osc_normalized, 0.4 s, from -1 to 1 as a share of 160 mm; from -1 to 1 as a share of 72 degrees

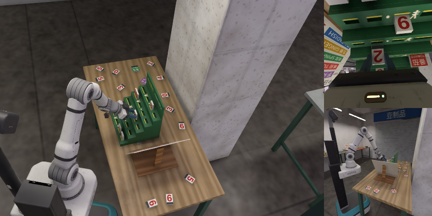R 558 -242 167, 36 -68 -65, 89 46 1, 37. Base. Camera -536 -404 1572, 64 0 -77, 13 -99 11

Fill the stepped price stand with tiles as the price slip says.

[-0.004, -0.003, -0.003, 0.000, 0.000, 0.000, 0.51, 0.000, 0.000, 0.000]
